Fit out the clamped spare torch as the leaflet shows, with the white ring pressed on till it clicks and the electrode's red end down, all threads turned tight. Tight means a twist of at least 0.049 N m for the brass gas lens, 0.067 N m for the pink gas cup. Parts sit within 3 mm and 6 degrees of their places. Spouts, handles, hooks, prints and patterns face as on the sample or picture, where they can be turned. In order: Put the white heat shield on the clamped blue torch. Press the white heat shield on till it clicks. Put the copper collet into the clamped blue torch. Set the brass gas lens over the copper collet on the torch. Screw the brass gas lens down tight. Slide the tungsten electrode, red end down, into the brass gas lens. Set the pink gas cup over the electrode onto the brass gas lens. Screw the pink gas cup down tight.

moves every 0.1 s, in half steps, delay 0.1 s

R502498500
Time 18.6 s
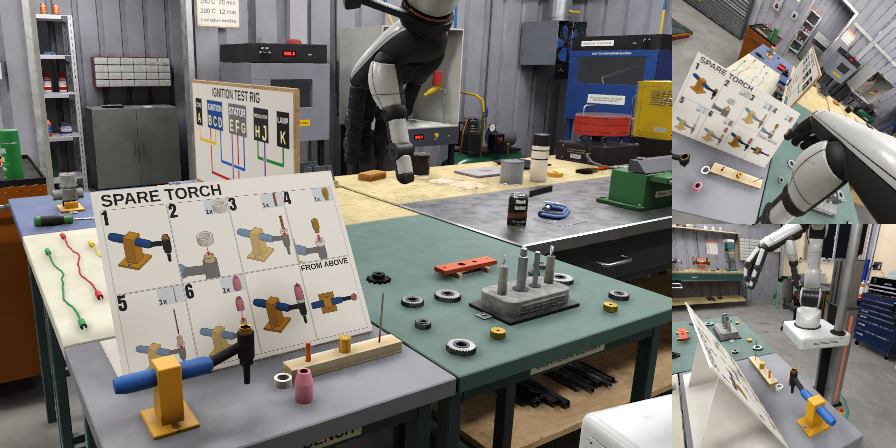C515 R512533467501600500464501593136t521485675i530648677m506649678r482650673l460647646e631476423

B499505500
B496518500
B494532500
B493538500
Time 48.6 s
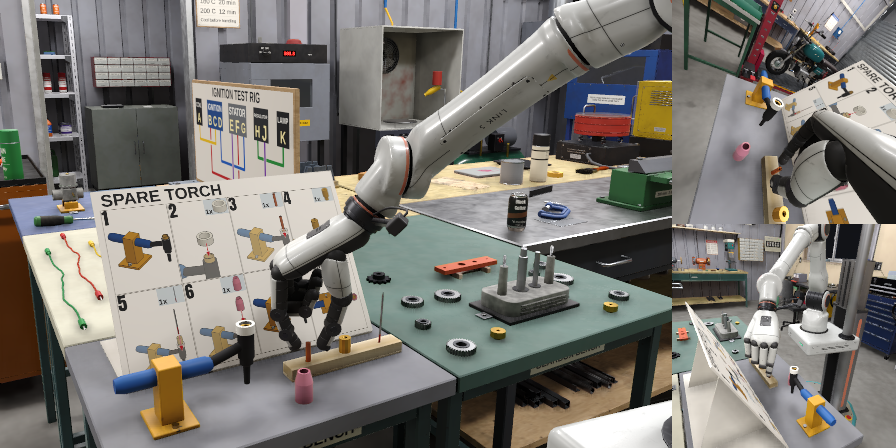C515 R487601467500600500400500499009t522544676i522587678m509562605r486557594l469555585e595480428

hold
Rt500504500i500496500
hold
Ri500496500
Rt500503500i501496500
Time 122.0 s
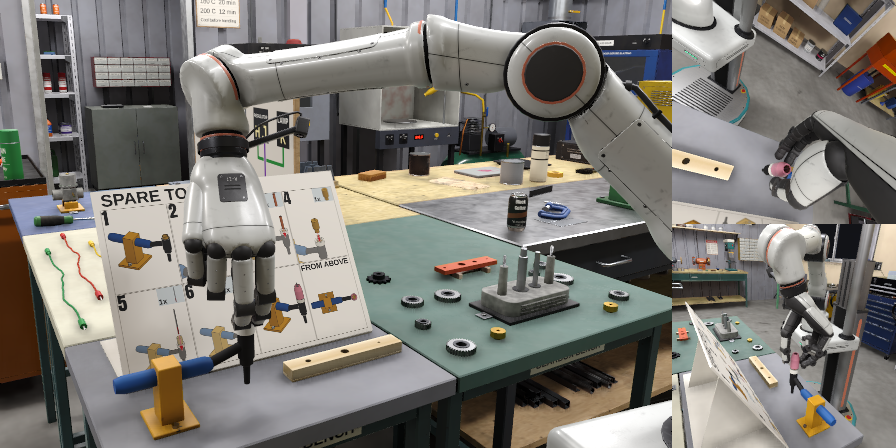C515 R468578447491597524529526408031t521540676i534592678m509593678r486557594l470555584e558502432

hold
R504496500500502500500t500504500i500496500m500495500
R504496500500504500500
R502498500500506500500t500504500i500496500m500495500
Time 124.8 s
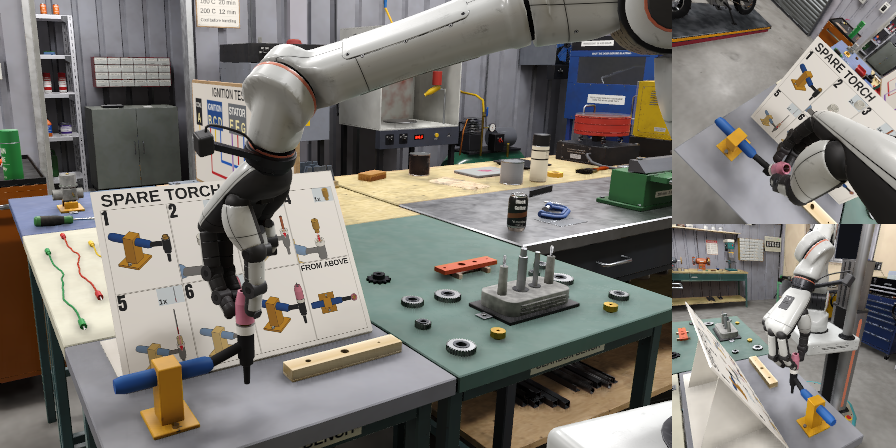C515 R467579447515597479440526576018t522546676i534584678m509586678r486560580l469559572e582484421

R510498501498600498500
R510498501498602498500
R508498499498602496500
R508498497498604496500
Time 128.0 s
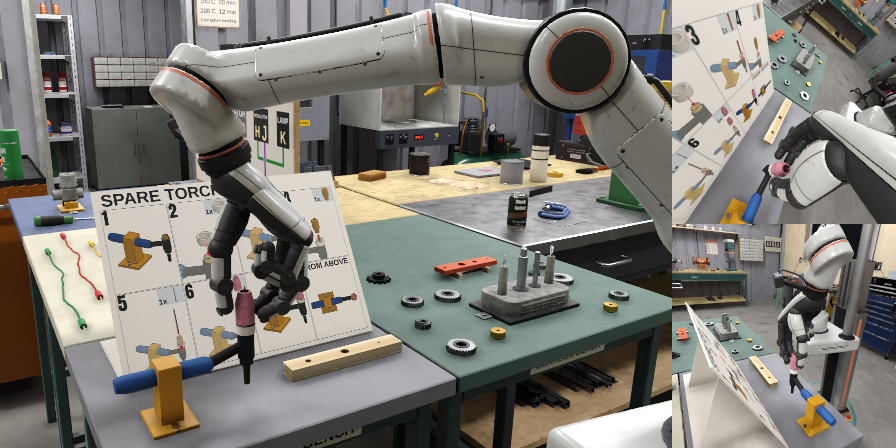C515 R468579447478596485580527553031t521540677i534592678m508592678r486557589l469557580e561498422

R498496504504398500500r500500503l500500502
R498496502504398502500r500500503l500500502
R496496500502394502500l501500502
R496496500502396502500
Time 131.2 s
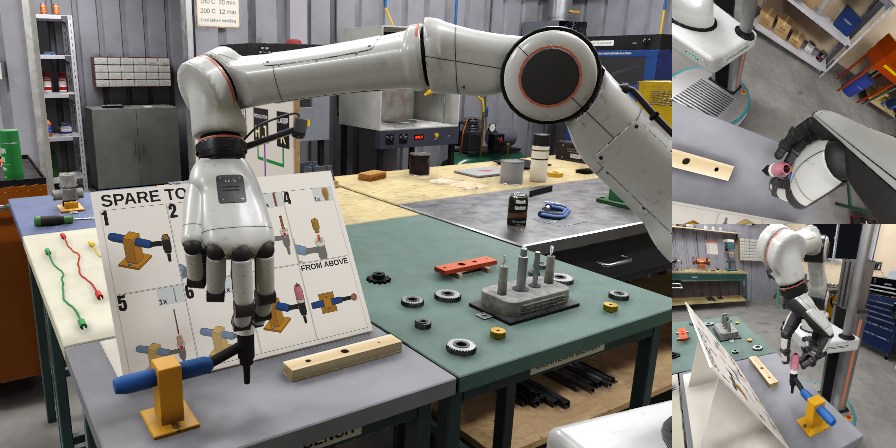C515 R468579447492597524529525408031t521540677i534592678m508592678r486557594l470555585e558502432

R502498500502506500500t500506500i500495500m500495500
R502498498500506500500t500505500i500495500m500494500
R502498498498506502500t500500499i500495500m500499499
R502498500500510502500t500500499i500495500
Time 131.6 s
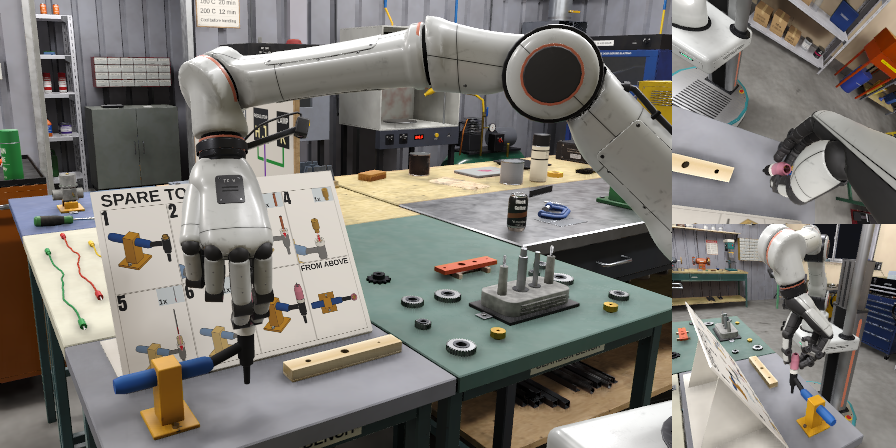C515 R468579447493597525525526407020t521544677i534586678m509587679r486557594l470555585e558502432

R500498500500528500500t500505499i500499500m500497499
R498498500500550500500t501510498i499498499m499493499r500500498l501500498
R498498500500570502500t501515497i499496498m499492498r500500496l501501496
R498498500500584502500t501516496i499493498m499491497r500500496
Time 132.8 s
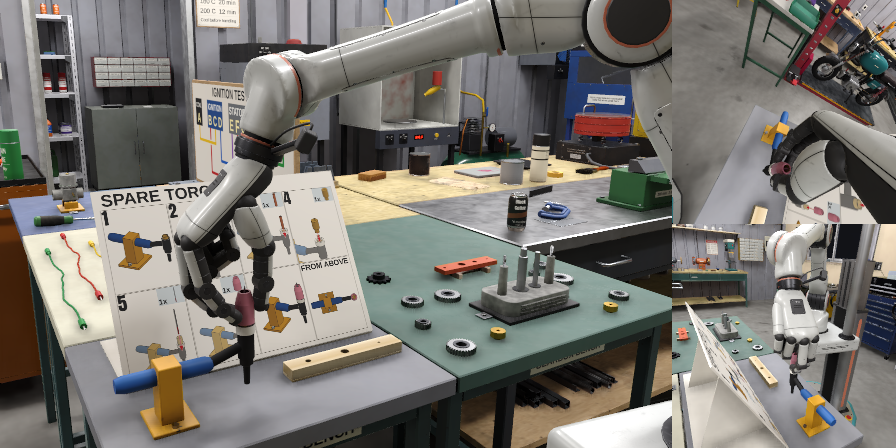C515 R467579447525597506407526473018t522546677i534584678m509586679r486558582l470558575e577487427

R504498504502570502500
R504498504502568500500r499502498
R504498504502568500500
R504498502502570500500
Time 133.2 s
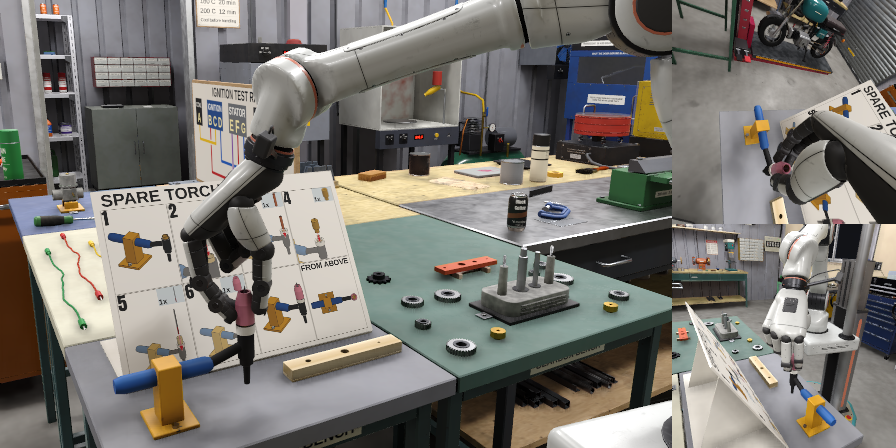C515 R467579447525597492407526525018t522546677i534585678m509586678r486559580l469559572e582484424

R506498502502572498500r500502499
R506498502500572498500
R506498502500578498500
R508498503500586498500
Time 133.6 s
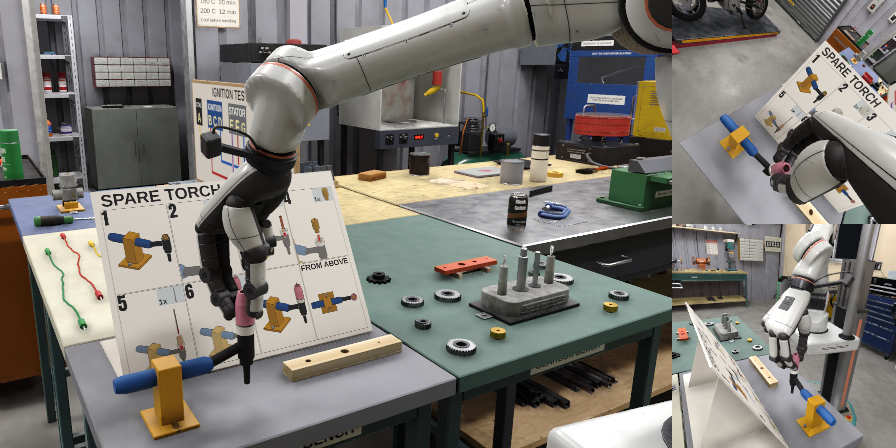C515 R467579447516597480435526571018t522546677i534585678m509586679r486561579l469559572e582484421

R508498503500592498500
R508498501500598498500
R510498501498604498500
R510498499498604496500
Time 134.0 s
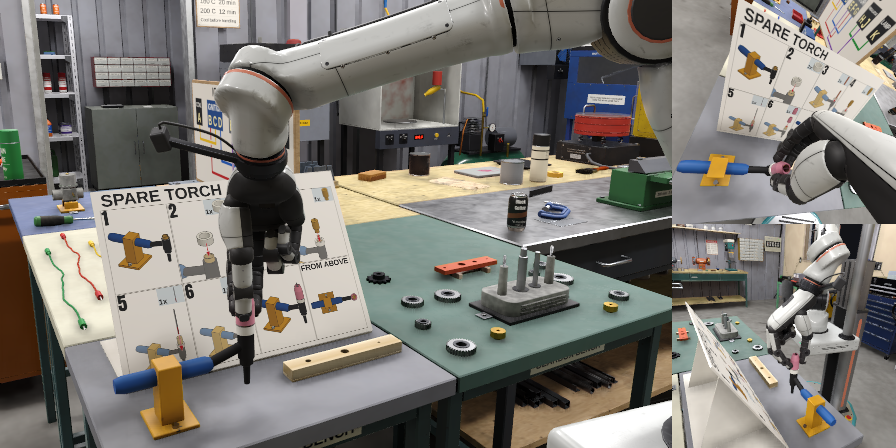C515 R467579447499597474498525597018t522546677i534585678m509586678r486561579l469559572e577486419

R508498499496606496500
R508498497496604498500t499515496
R508498497496604498500
R508498495496606500500
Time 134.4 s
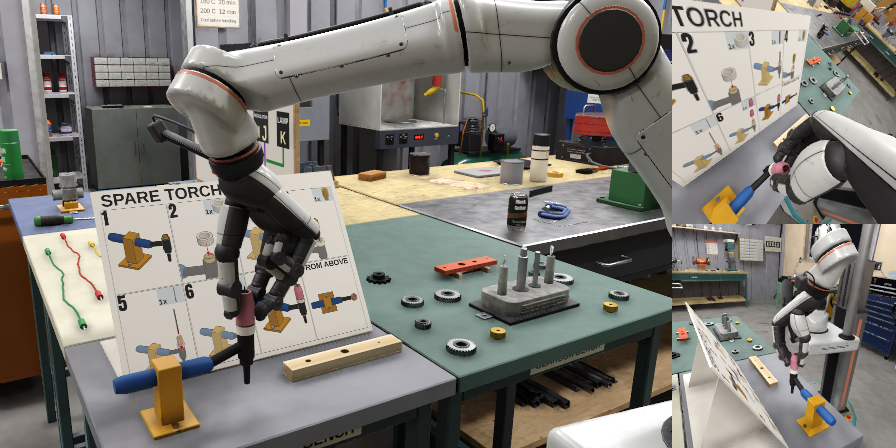C515 R468579447481597483569526568018t522546677i534584678m509586678r486561579l469559572e565494420

R506498494496606500500
R505498492496604500500
R503498492496604500500
R502498494496602502500
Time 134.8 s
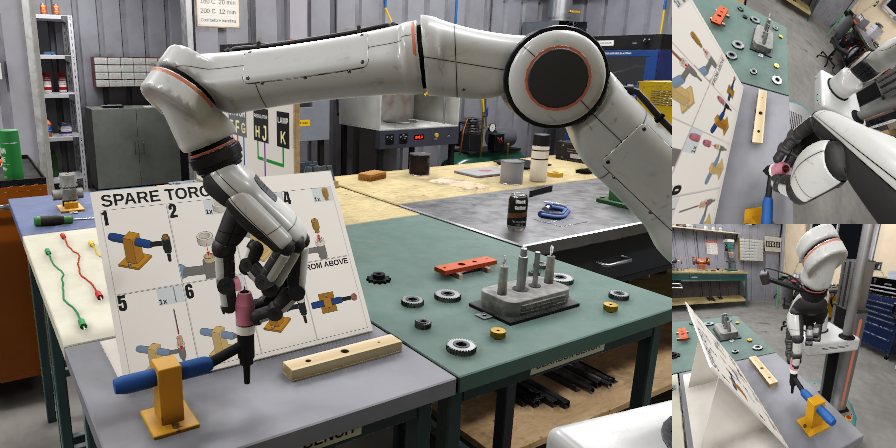C515 R468579447474597502597526497018t521545677i534584678m509586678r486561579l469559572e556503424

R502498494496592502500
R500498496498574502500
R500498496498550502500
R502498498498522504500
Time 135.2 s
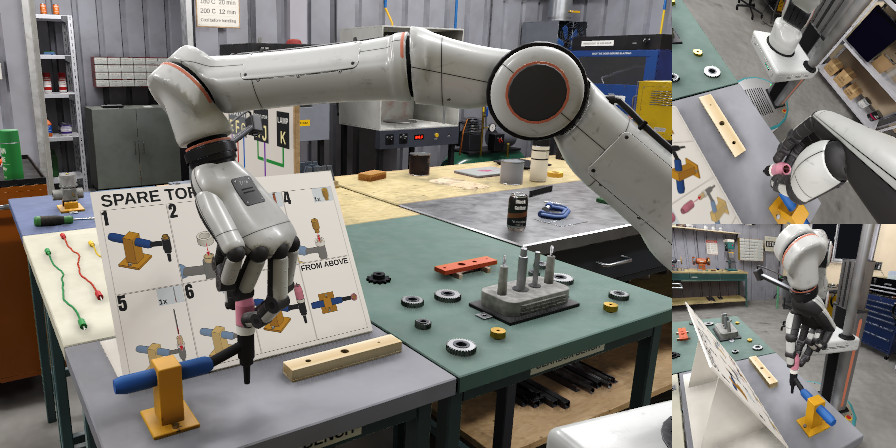C515 R468579447481597517576526440018t521545677i534583678m508586678r486561579l469559572e553506429

R502498500498504504500
hold
hold
R502498500500496502500t500508498i499498499m500495498
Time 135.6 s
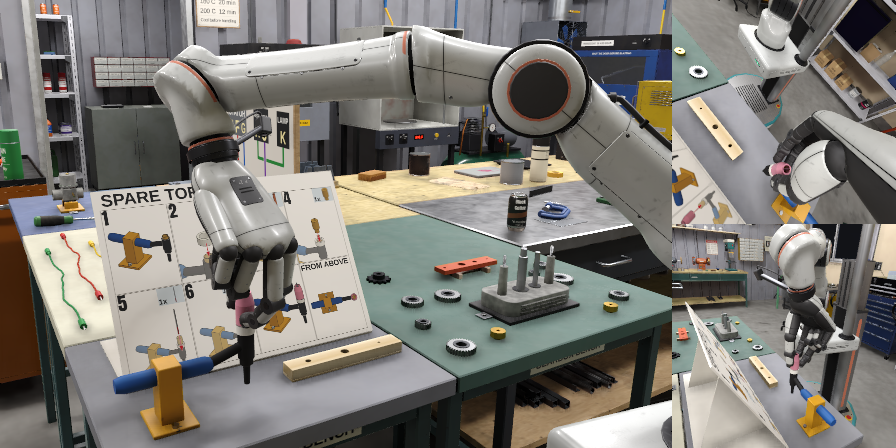C515 R468579447481597517572526436018t521545677i534584678m509586678r486561579l469559572e554506430

R502498500500494502500t500499500i500499500m500499500
R504498500500492500500i500501500m500501500
R504498500502486500500t500498500i500501500m500502500
R504498500502468500500t500498500i500502500m500503500
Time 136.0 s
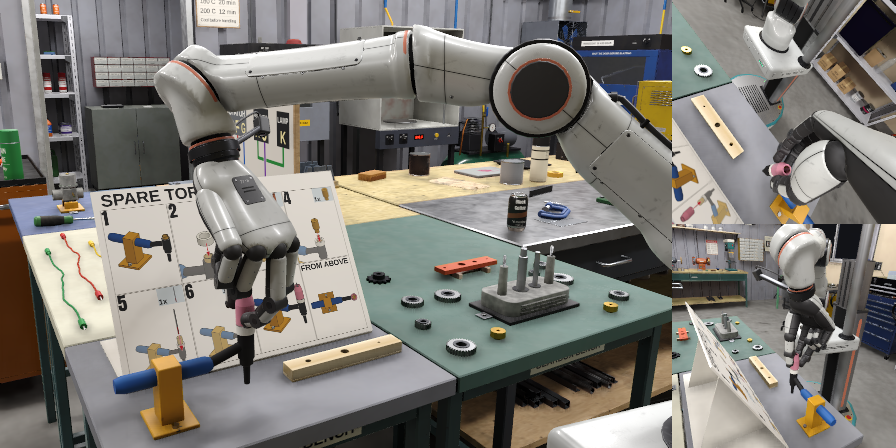C515 R468579447480597515576525440021t520543677i534585678m508587678r486561579l469559572e554506429

R504498500500446500500t500498500i500503500m500503500
R504498504500424500500t500496500i500506500m500505500r500498505l500498505
R504498506502408500500t501497499l500498504
R502498504502398500500t501499499i500504500r500498510l501498508
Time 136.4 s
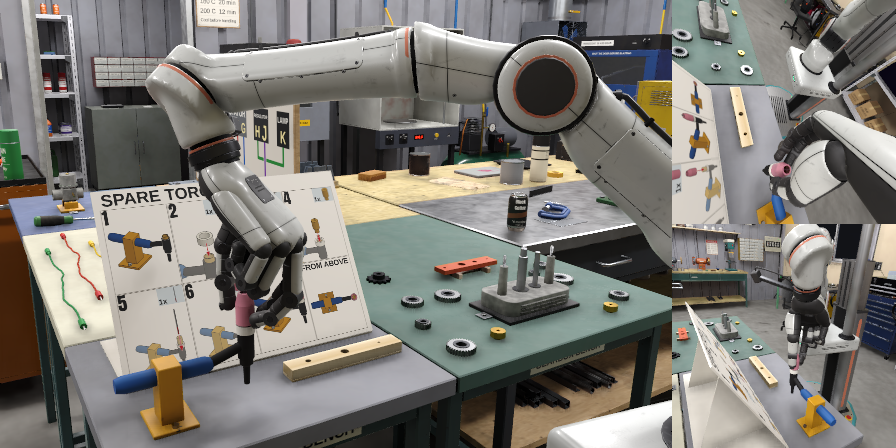C515 R468579447474596504594526480029t520540677i534590678m509591678r486559582l469557575e554505427

R502498504504394498500r500498507l501499505
R500496504504394498500r499500505l501500503
R500496504502396500500r500500503l500500502
R498496504502394500500r500500503l500500502
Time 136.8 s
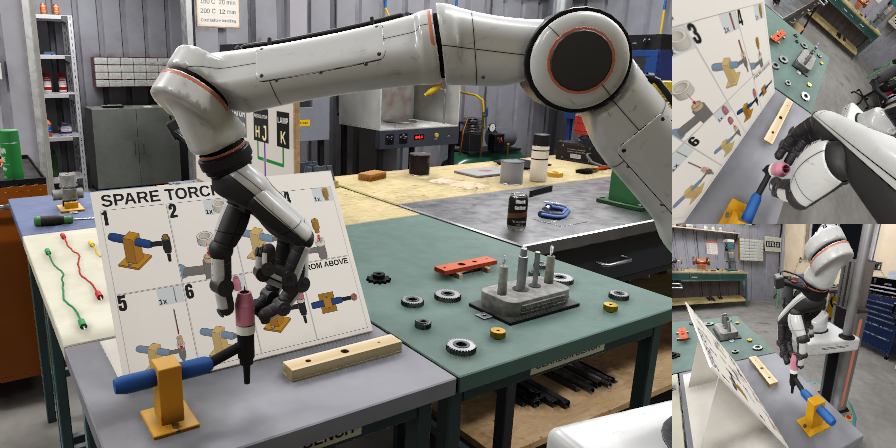C515 R468579447478596484580527554031t521540676i534592678m509593678r486558590l469556581e560498422

R498496504504396500500l501499503
R496496502504396500500r500499502l501500502
R496498500502396502500l501500502
R496498500502394502500
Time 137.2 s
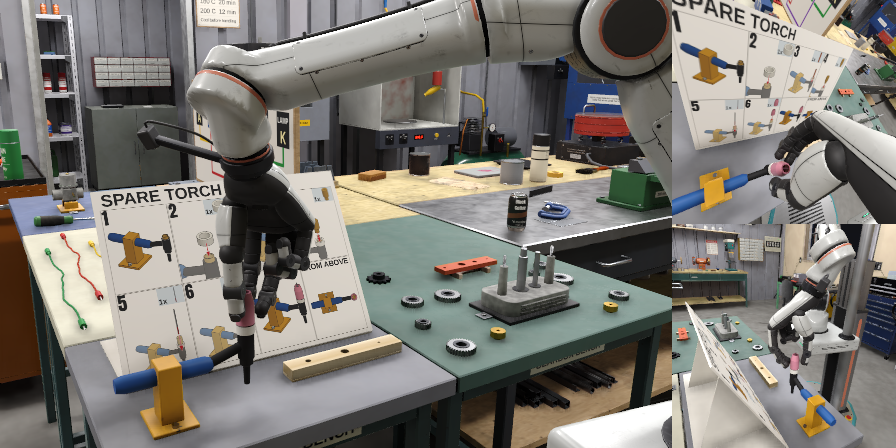C515 R468579447497596474516526595031t521540676i534592678m509593678r486557593l470556584e570490420

R496496500502396502500
R496496498502404502500
R498496496500412504500
R498496496500418504500
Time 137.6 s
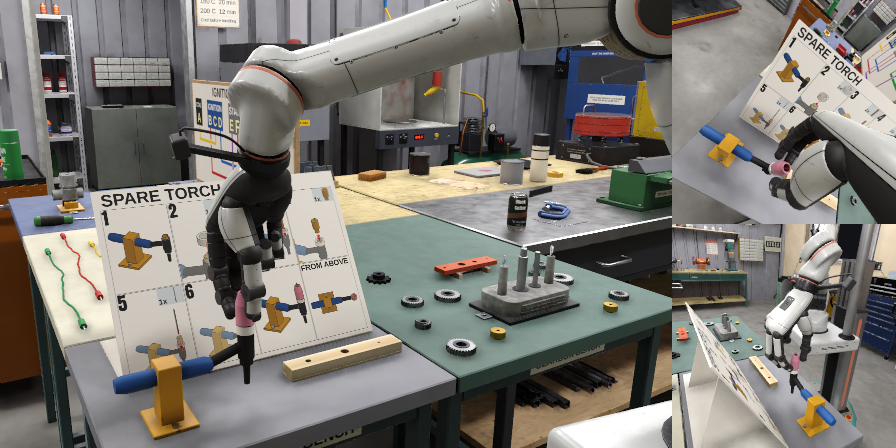C515 R468579447516596479445527579031t521540676i534592678m509593678r486557594l470556585e579485420

R498496498500426504500
R500496498500428504500
R500496498500430502500
R500498498498432502500
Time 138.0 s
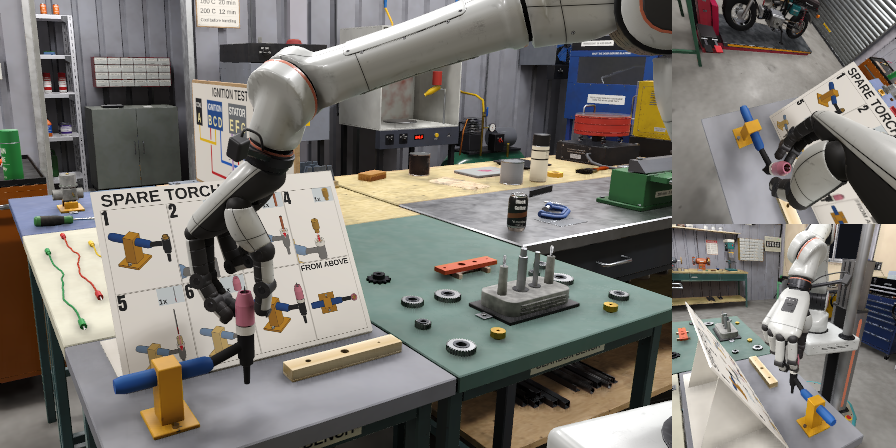C515 R468579447525596491410526536031t521540676i534592678m509593678r486557594l470556585e582484422

R500498496498430502500
R502498496498432502500
R502496496498430502500
R502498496498428500500
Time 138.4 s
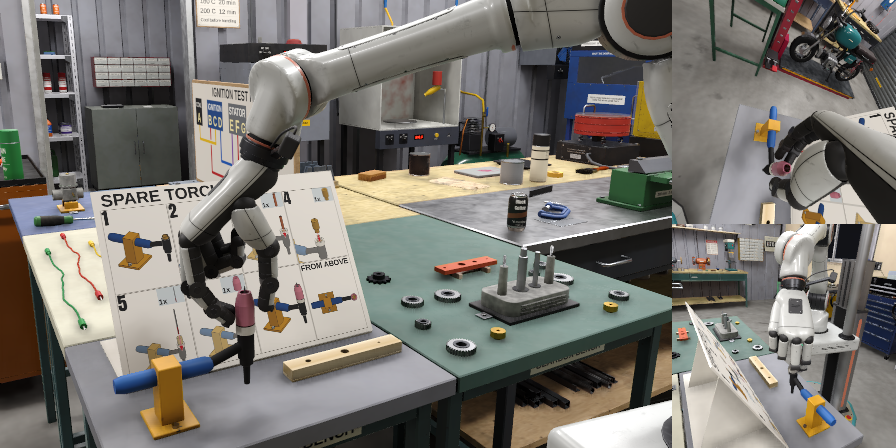C515 R467579447526596505405526485031t521540676i534592678m509593678r486557594l470556585e580485425

R504498496498426500500
R504500496498424500500
R506498496498420500500
R506498496498418498500
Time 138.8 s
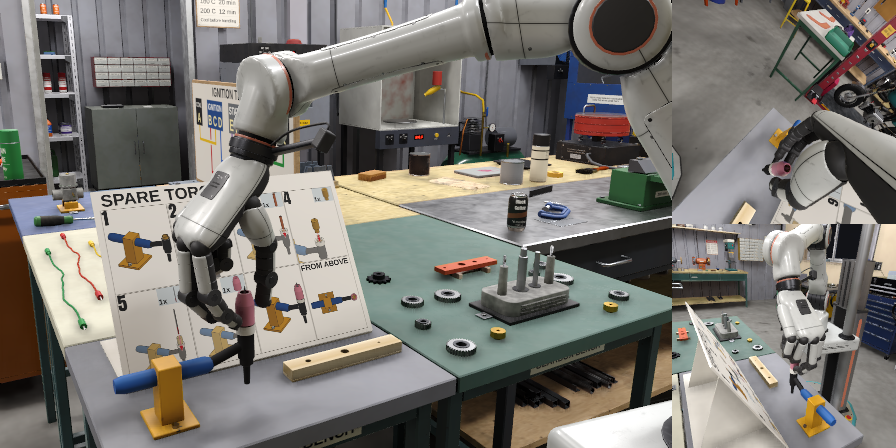C515 R467579447518597519429526434031t521540676i534592678m509593678r486557594l470556585e574489429

R506498496498416498500
R506500498498416498500
R506498498500416498500
R508498499500418498500
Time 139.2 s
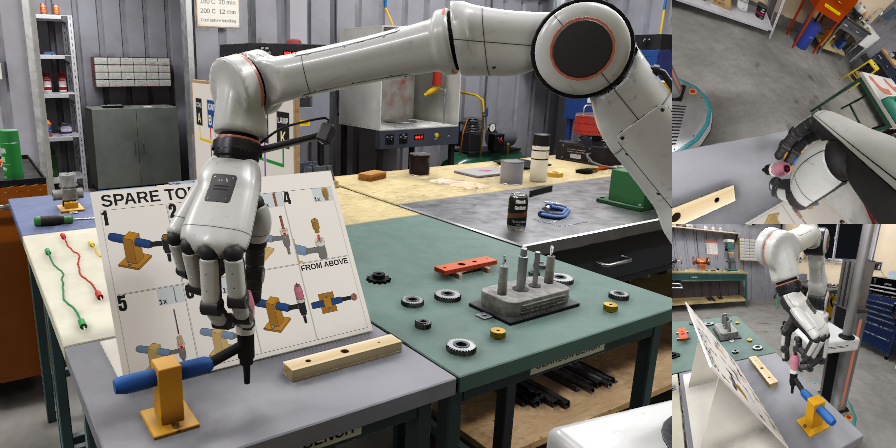C515 R468579447503597526483526405031t521540676i534592678m509593678r486557594l470556585e566495431

R506498498500430496500
R506500500500450496500
R504500498500474496500
hold
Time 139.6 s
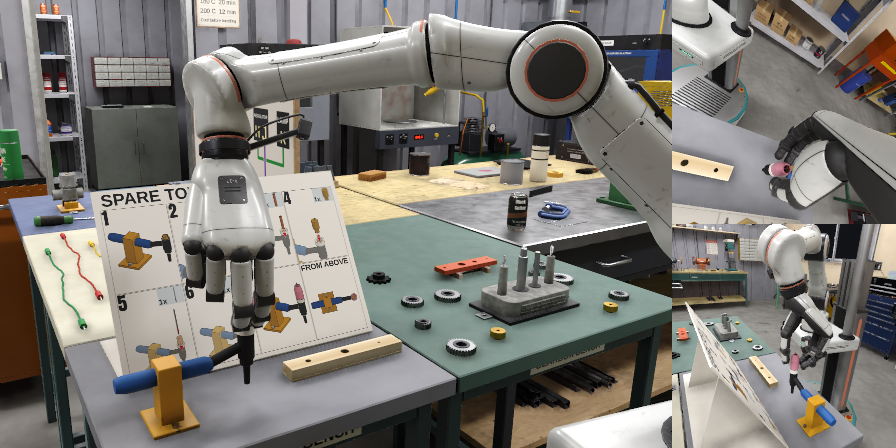C515 R468579447491597524529526408031t521540676i534592678m509593678r486557594l470556585e559501431

R502498500
hold
R502498500500502500500t500504500i500496500m500495499
R502498498500504500500t500505500m500494499
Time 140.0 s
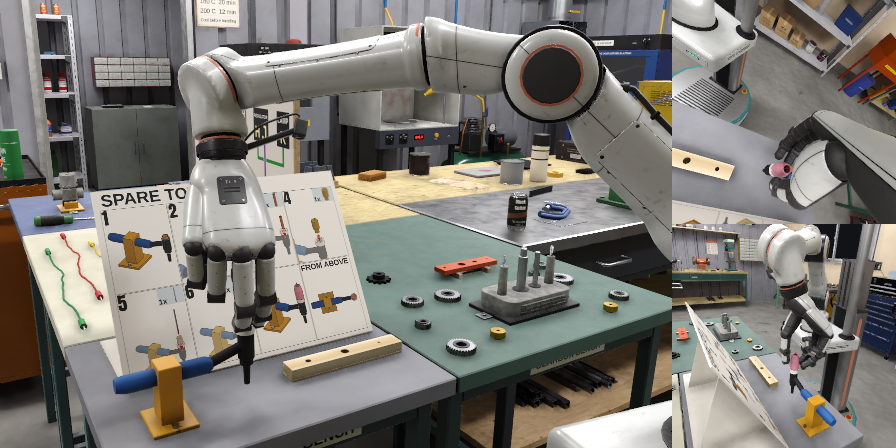C515 R468579447492597525530526408031t521540676i534592678m509593678r486557594l470556585e558502432

R502498498500506500500i500495500
R502498500500506500500t500504500i500495500m500496500
R502498500500506500500t500499500i500495500m500496500
R502498500500506500500i500495500m500501500
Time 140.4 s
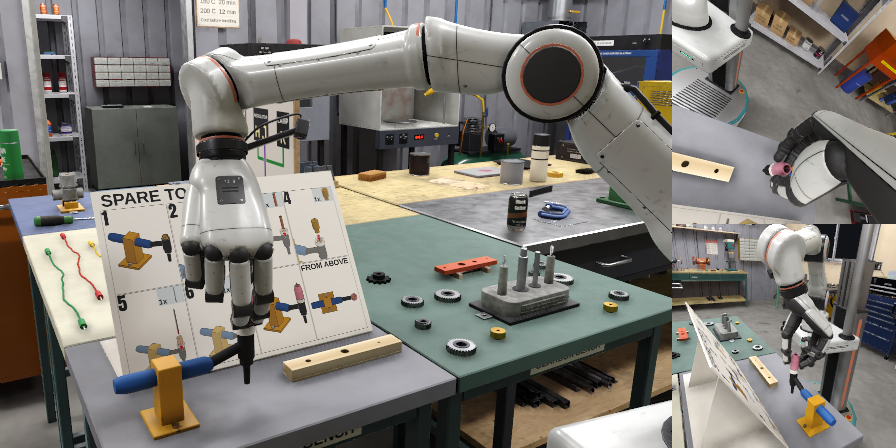C515 R468579447493597525526526407021t521544677i534586678m509587678r486557594l470556585e558502432

R502498500500512502500t500503499i499499499m500499499
R502498500500534502500t501509498i499498499m500497499r500501498l500500498
R500498500500558500500t501513497i499496498m500494498r500500496l500500496
R498498500500576500500t501514497i499493498m500493498r500500496l501500496
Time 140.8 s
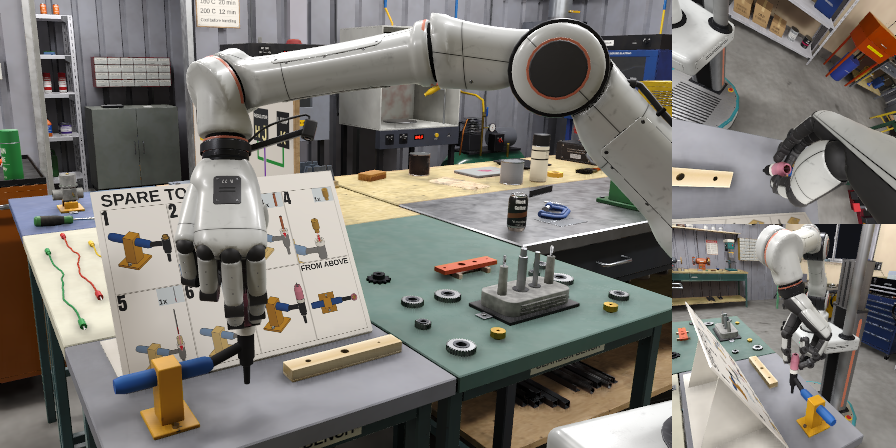C515 R468579447498597526507526404020t521545676i534585678m509587678r486557593l470556583e560501432

R498498500500586502500m500493497r500500496l501501496
R498498502500588504500r500500496l501501496
R498498502500588504500r500500496
R500498504500584504500r500501496l500501497
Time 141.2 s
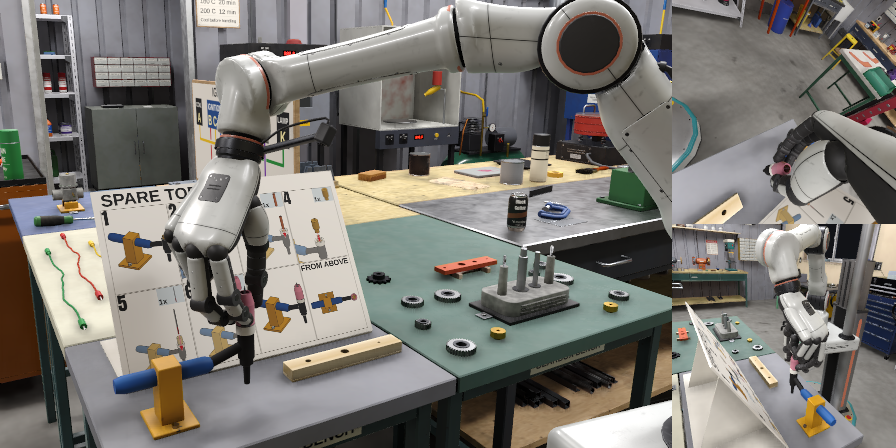C515 R467579447515596521448526419019t521546677i534584678m509587678r486557587l470557578e567494431

R500498504502580504500r499501496l500501497
R500498504502578502500
R502498504502574502500m500492497r499501497l500501497
R502498504502574502500
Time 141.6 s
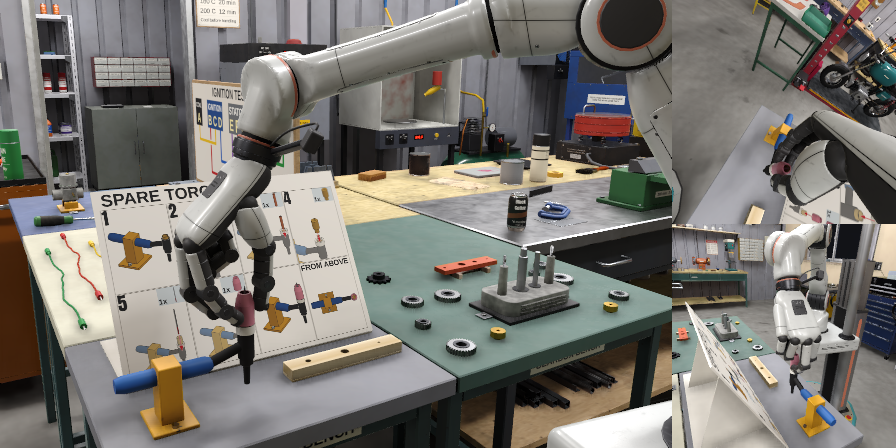C515 R467579447525596508410526464018t521546677i534584678m509587678r486558583l469558575e575488428

R502498504502572502500r500502498l500501498
R504498504502570502500
R504498504502568500500
R504498504502568500500r500502499
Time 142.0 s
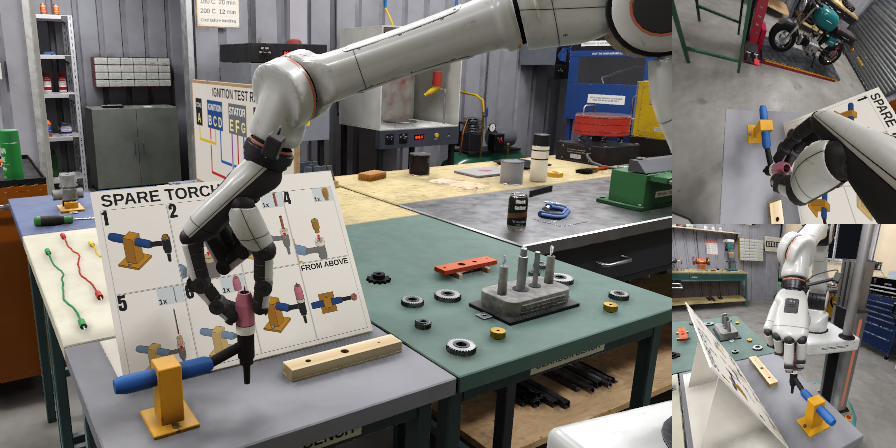C515 R467579447525597494405526517018t521546677i534584678m509587678r486559580l469559573e581485424

R504498502502568500500
R506498504500572500500
R506498502500576498500
R506498502500582498500
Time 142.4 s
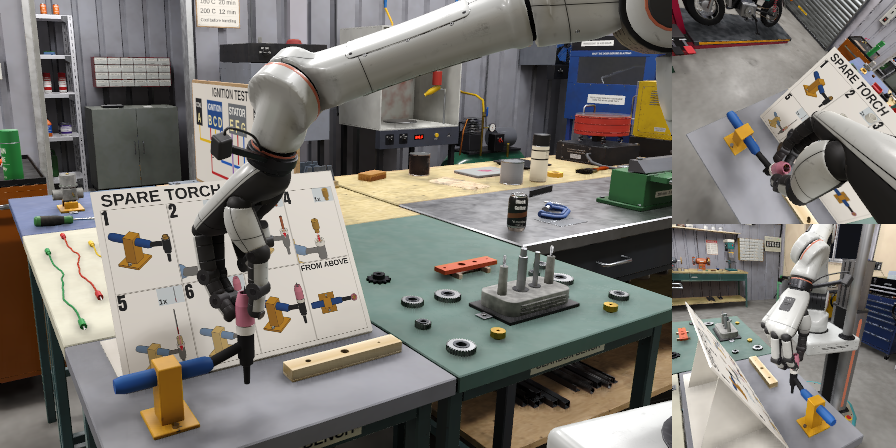C515 R467579447518597482427526564018t522546677i534585678m509587678r486561580l469559572e583484422

R508498503500588498500
R508498503500594498500
R508498501498600498500
R510498501498604498500
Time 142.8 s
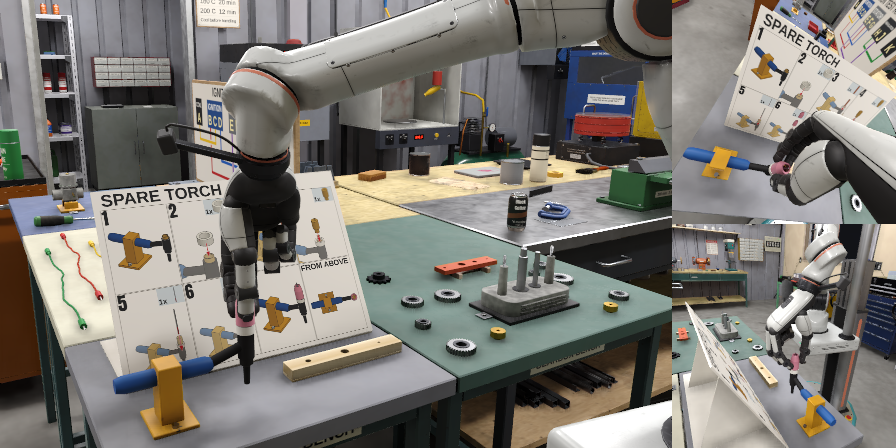C515 R468579447502597474486526596018t522546677i534585678m509587678r486561580l469559572e578486420

R510498499498604496500
R508498497498604498500
R508498497498602498500
R508498497496602498500
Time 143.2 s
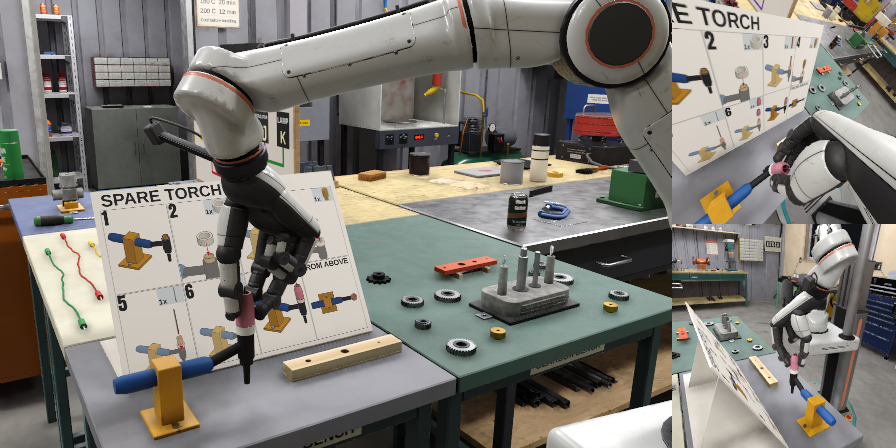C515 R468579447483597481559526577019t522545677i534584678m509586678r486561580l469559572e567492420

R506498494496604500500
R506498494496604500500t500514496i499496499
R505498492496604500500
R503498492496602502500
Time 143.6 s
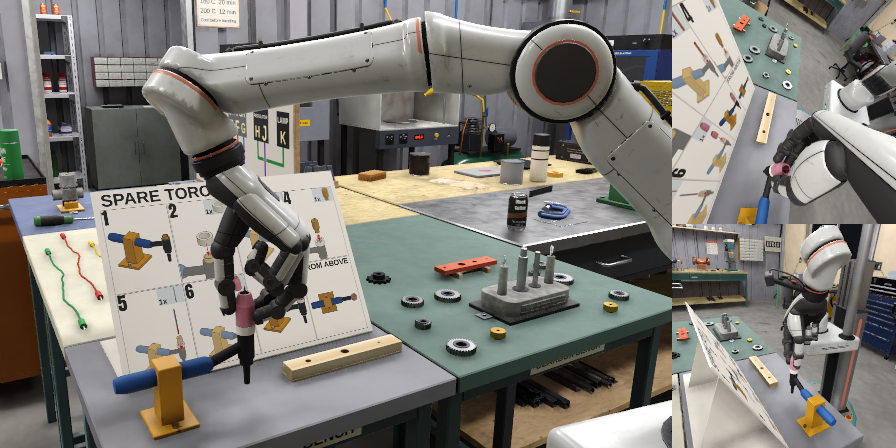C515 R468579447474597499596526511019t519545677i534583678m509586678r486561580l469559572e557501423

R503498492496600504500
R500498494496586504500t508514496m499493497
R500498496496570504500t511514497
R500498496496542504500t515513497m499492497
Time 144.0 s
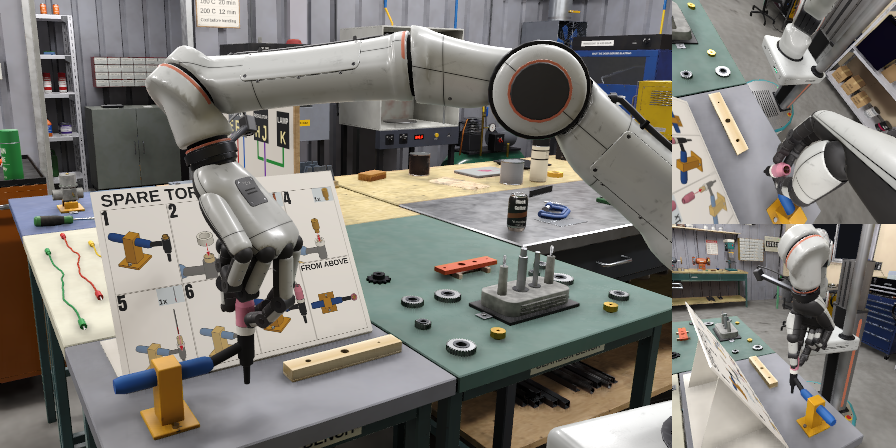C515 R468579447480597516580526447017t512546676i534582678m509586677r486561580l469559572e553506428

R502498500496516504500
Rt516514497m500494498
hold
Rt514512497m500495498
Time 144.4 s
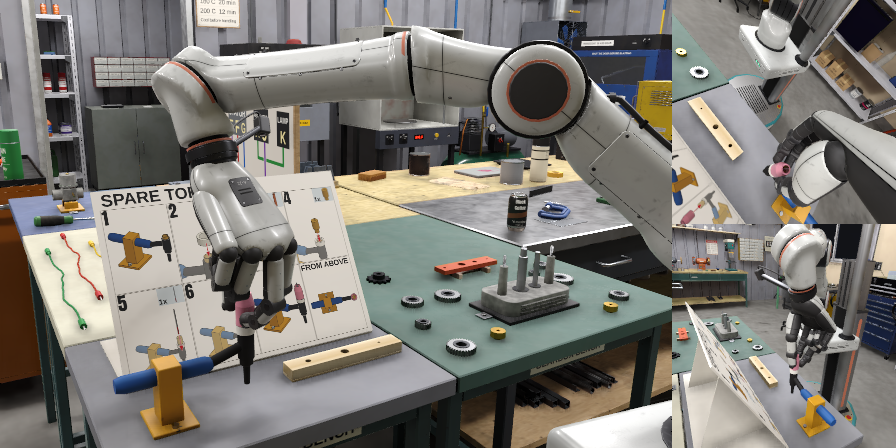C515 R468579447481597518573526437017t513546676i534583678m509585677r486561580l469559572e554506429

R504498502498502502500t505505499i499499499m500498499
R504498502498504502500t499500500i500501500m499500500
R502498502498506504500t500499500m500501500
R502498500498506504500t501499500i500502500m500502500
R502488500500502504500t501498500i500503500m500503500
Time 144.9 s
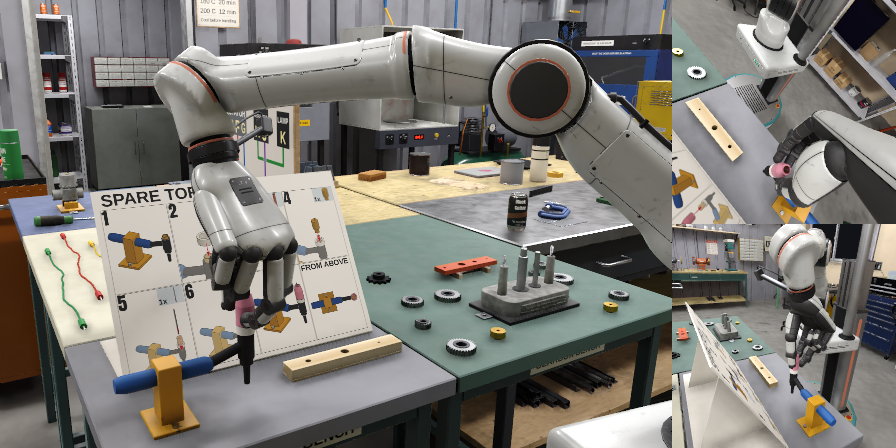C515 R468579447481597517571525434019t511544676i534584678m509586677r486561580l469559572e554506430

R502474500500498506500t501496500i500506500m500505500r500500501l500500501
R504452498506484504500t505491500i500512500m500511500r500498506l500499502
R506438498512462501500t507490500i500513500m500511500r500498505l501497507
R508434495516444497500t506493500r500497509l501498504
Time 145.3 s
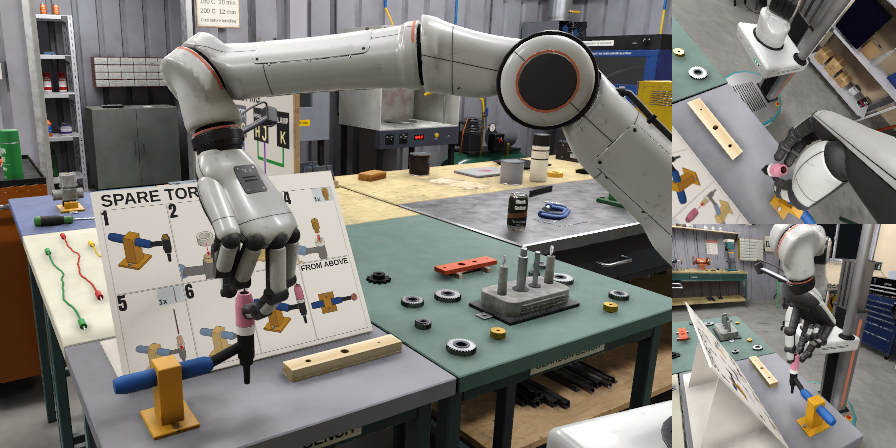C515 R468574447478596518573528437031t514539676i534591677m509593677r486560582l469559573e556503429

R517438493521434494500t504497501l501498507
R533448489521436490500r500499507l501499506
R549458484519442487500r500500503
R549470484515456489500t501500500i500501501r500500502
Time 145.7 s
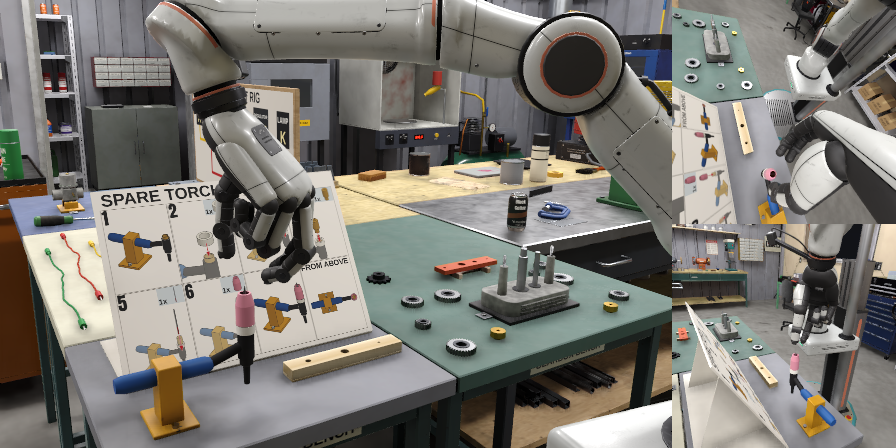C515 R471561446472594518593531480047t520532677i534600678m509600677r486557591l470556582e560498422

R541484487509472493500l500500501
R523496494504486494500l500500501
R510498499r500500501
hold
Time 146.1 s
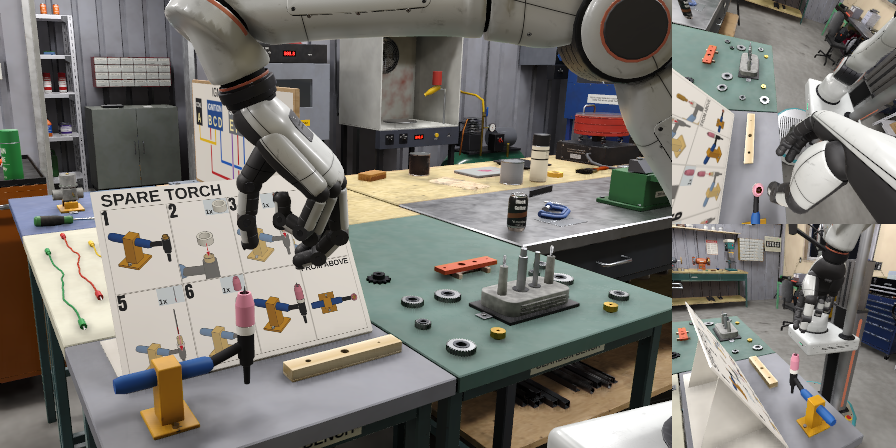C515 R479556443472594519596528505047t521532677i534601678m509600677r486557593l470555584e569491417

hold
hold
hold
hold
